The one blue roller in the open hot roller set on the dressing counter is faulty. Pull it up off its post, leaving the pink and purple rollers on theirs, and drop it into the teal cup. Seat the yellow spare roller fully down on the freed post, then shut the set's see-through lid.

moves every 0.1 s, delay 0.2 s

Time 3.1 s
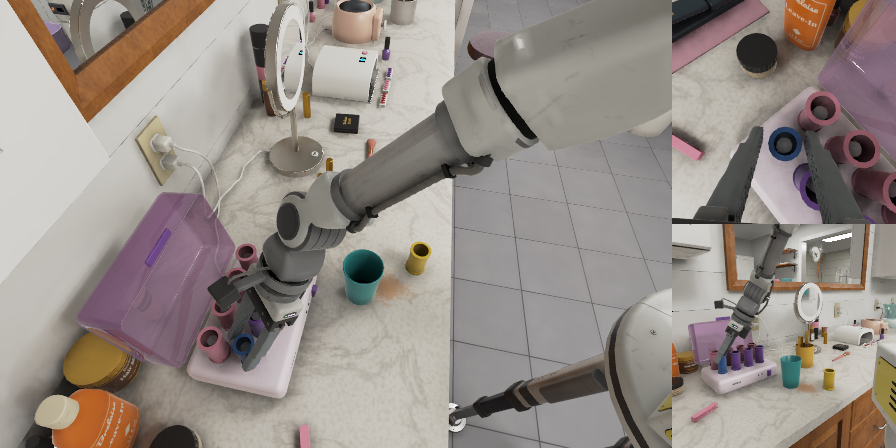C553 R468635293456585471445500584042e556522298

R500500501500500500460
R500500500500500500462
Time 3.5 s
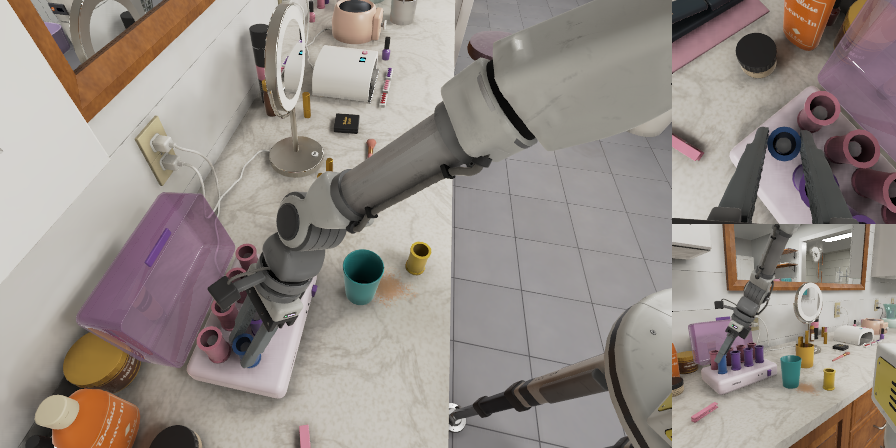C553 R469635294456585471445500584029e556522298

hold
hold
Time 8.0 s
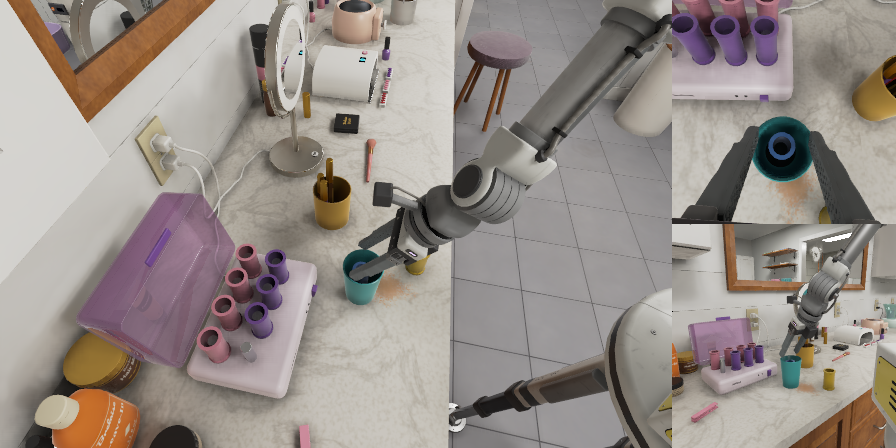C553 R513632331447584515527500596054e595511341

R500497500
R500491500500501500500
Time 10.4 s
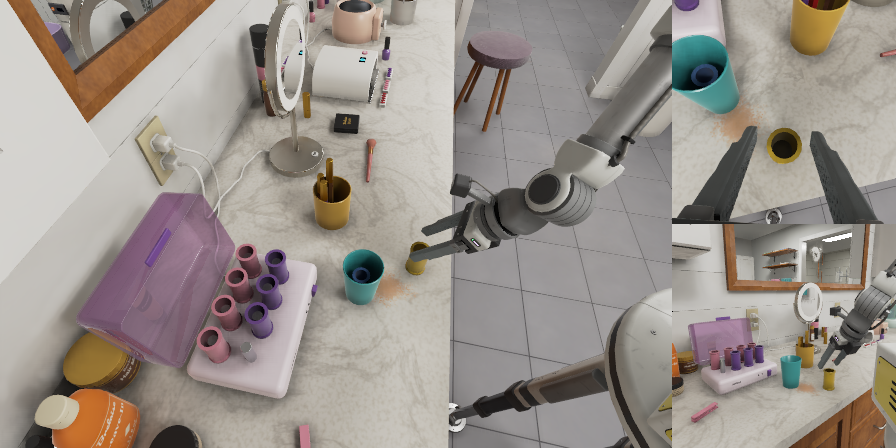C553 R542642345449581527547500588054e618525358

R500509500
hold
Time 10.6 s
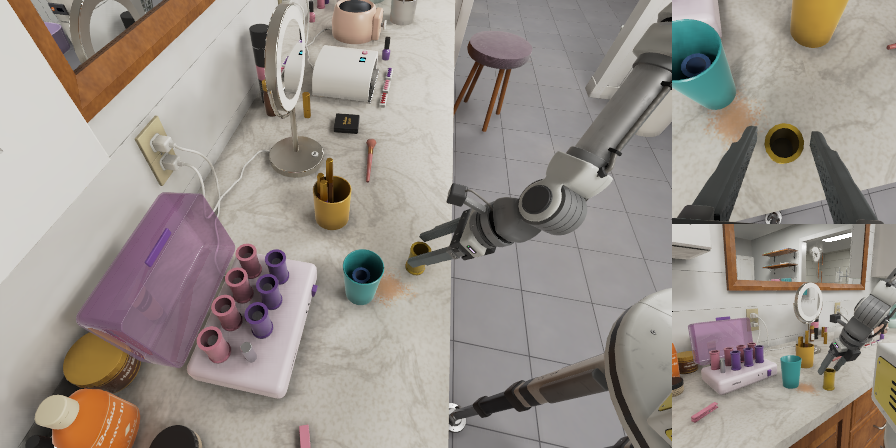C553 R542647345449582527547500588054e618529360

hold
hold
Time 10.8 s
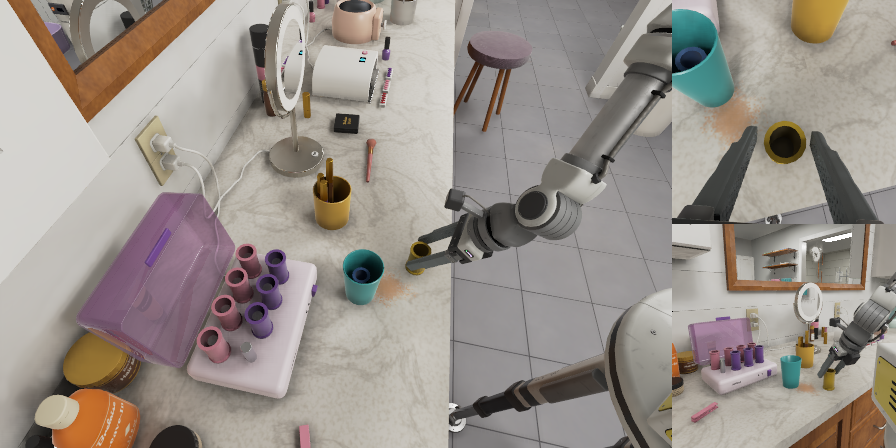C553 R542648345449581527547500588054e618530360

R500500500500500500460
R500500500500500500460
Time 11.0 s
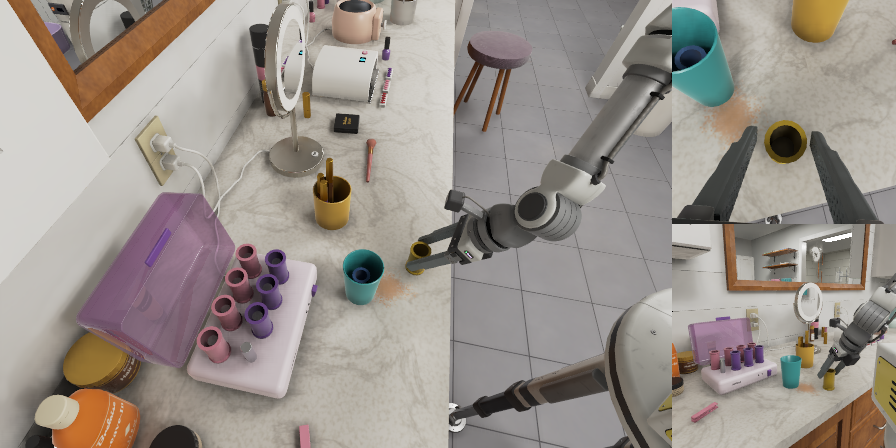C553 R542648345449581527547500588054e618530360

R500500500500500500460
R500500500500500500461
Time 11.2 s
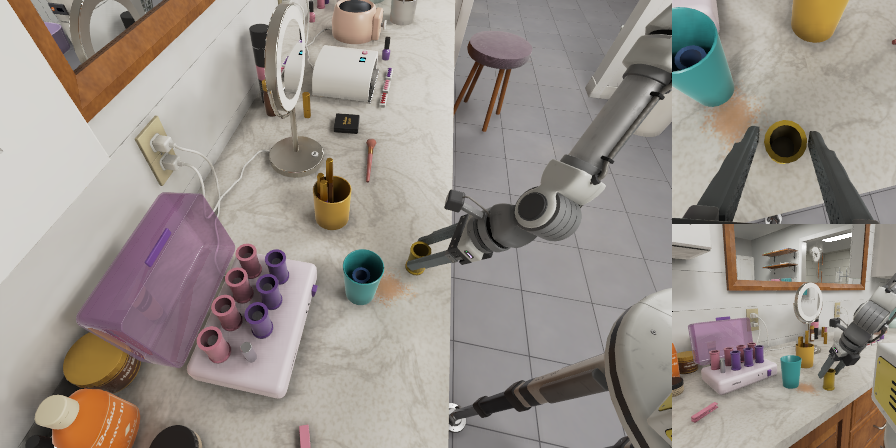C553 R542648345449581527547500588040e618530360

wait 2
R500497500
R500491500500499500500
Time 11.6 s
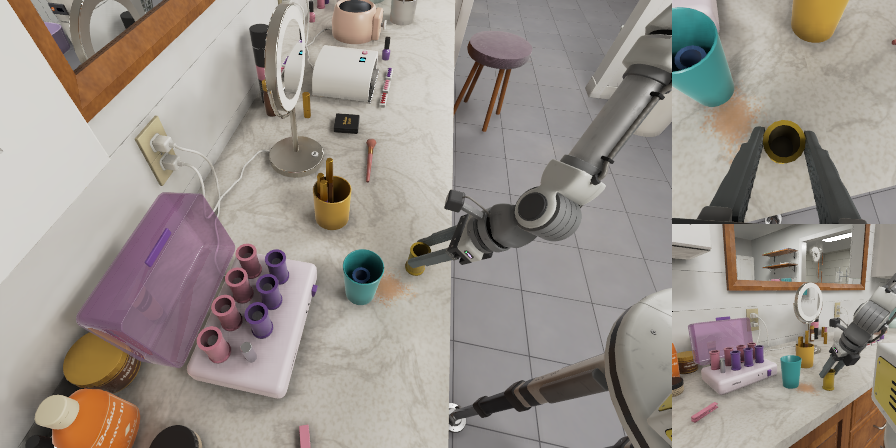C553 R542648345449581527547500588039e618530360

R500481500500497500500
R499469499500494500500
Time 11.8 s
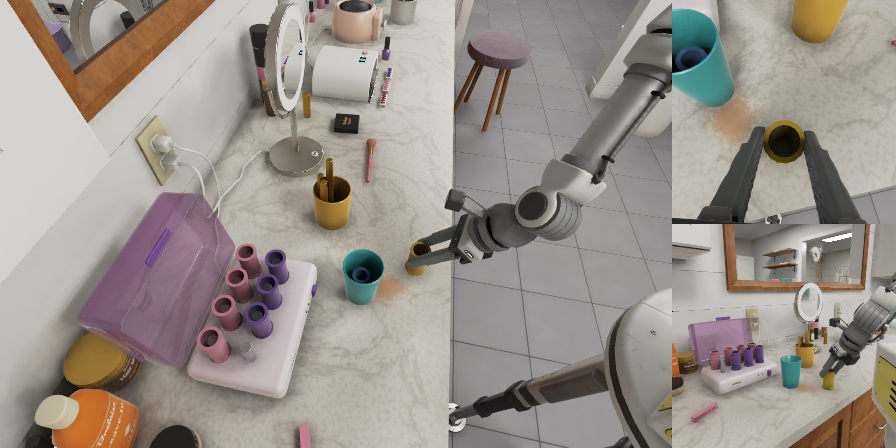C553 R542647345448581527546500589039e618528360

R496459496500491500500
R491452493500488500500
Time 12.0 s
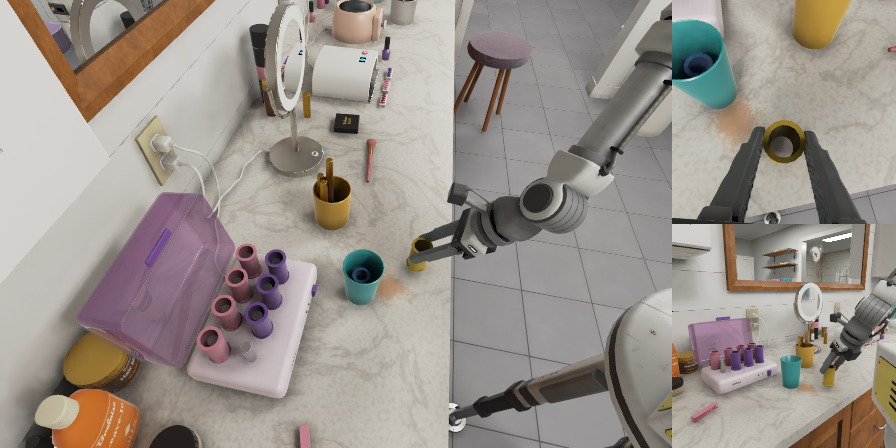C553 R542641345447581525543500590039e620522357

R483451488500486500500
R475455482500484500500
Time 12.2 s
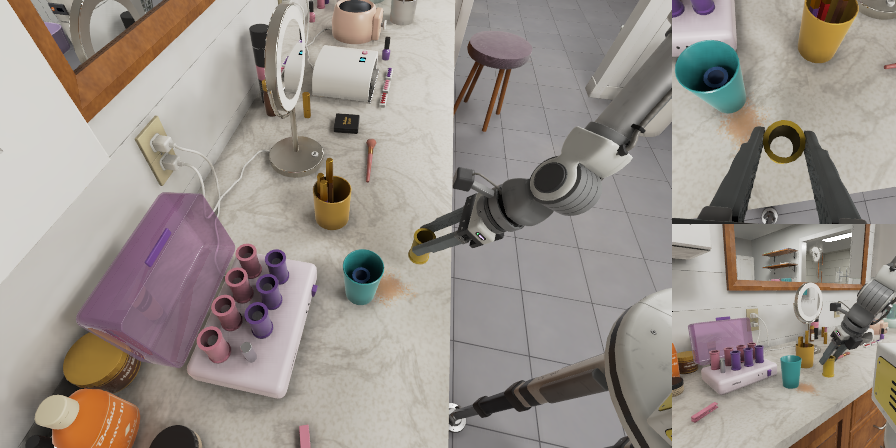C553 R541631343446581521536500593039e621511351

R466464476500483500500
R459475473500483500500
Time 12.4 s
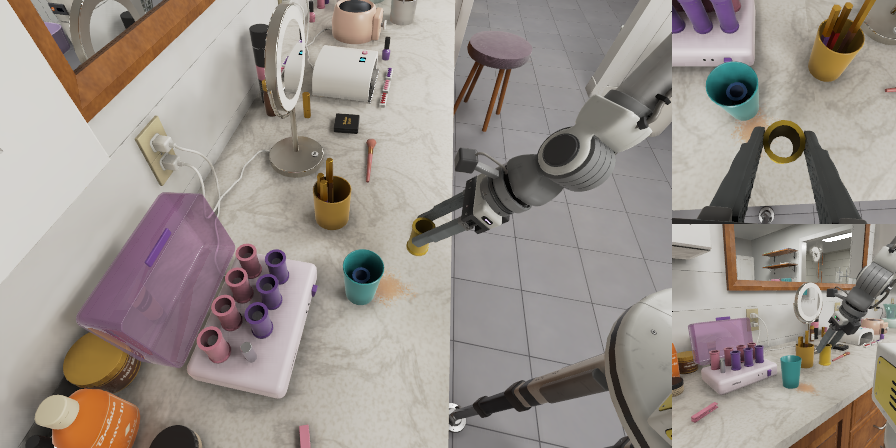C553 R536622340444581515526500597039e620501344

R455485470500483500500
R454493468500482501500
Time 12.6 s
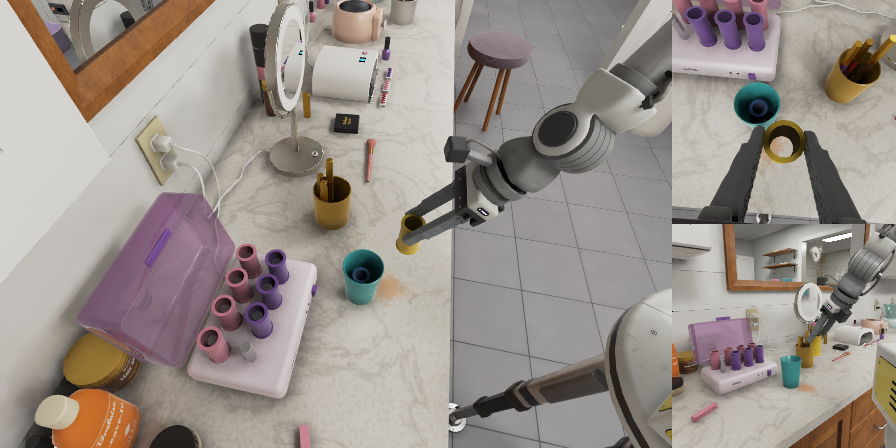C553 R528616335443581508514500599039e615496338

R454497467499482501500
R454500467499482500500
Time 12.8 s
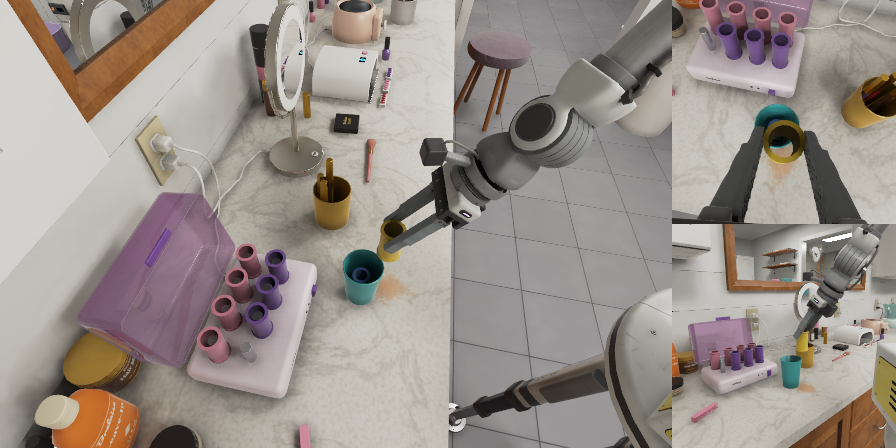C553 R519614328442581501501500600039e608495334

R453500467500482500500
R454500468501482500500
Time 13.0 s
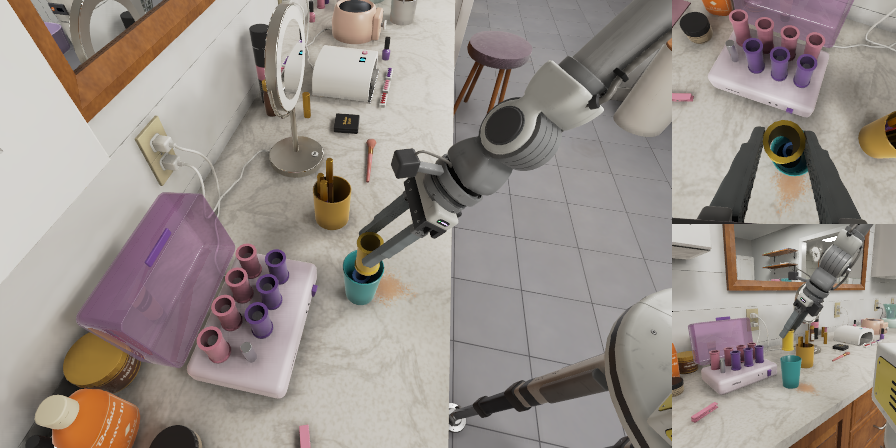C553 R509614321442581493488501599039e600497331

R454499469500483500500
R454500468500484500500e464514481
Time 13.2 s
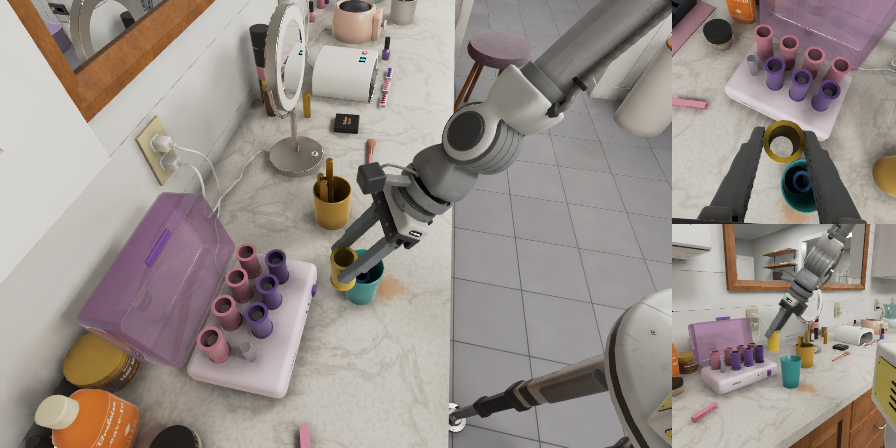C553 R500615315444581486476500597039e592498326

R455501468500485501500e466518483
R457502470500486501500e467520483
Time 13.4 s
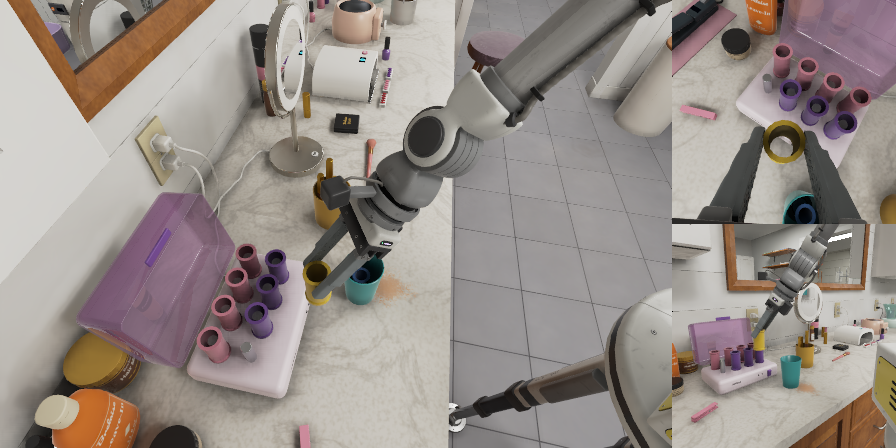C553 R490614308446581479464500593039e584501322

R460504472500488500500e469521483
R465506476500491500500e472521485
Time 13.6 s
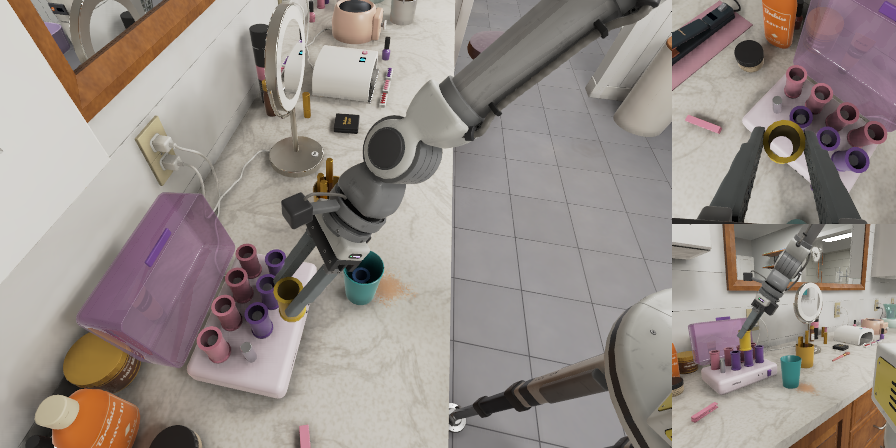C553 R482615302448581474455500589039e577505318

R473507482500494501500e479518490
R481506488500496501500e486514493
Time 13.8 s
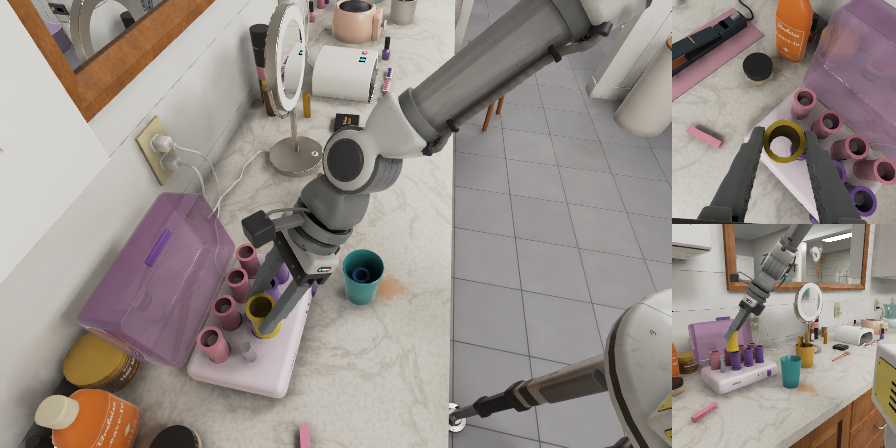C553 R474616297450582470449501586039e571509315

R490505493500497500500e492509496
R496502498e497504499
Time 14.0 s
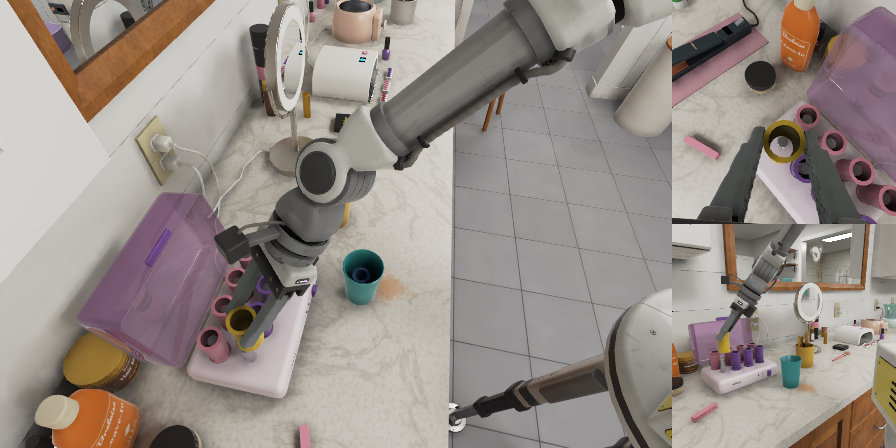C553 R470617294451581468446500584039e568512313

hold
hold
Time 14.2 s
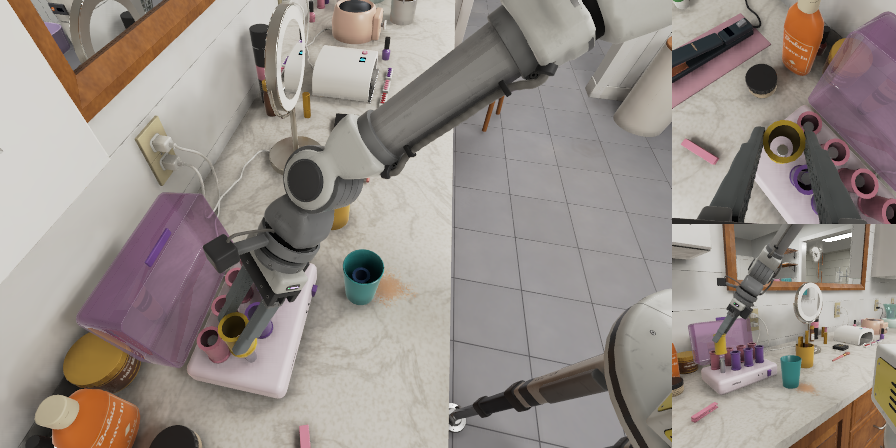C553 R469618293451581468445500584039e567513313

hold
R500506500
R500512501
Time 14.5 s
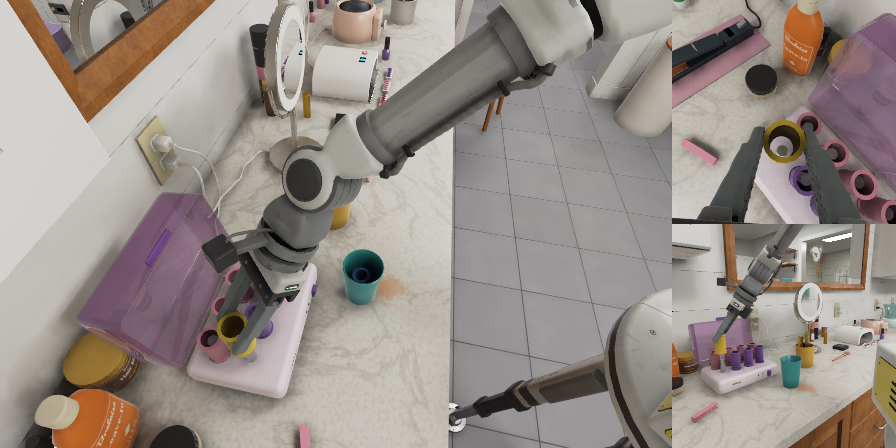C553 R469618293451581468445500584039e567513313

R500521501
R500526501
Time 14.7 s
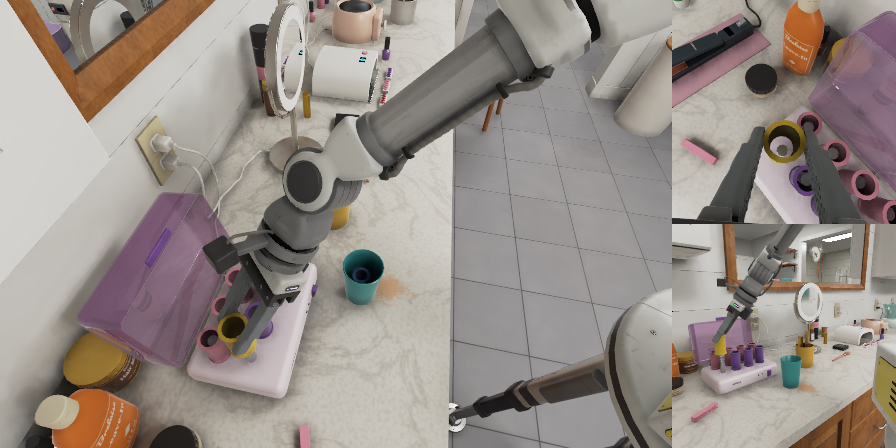C553 R469620293451581468445500584039e566515313

R500528500
R500526500
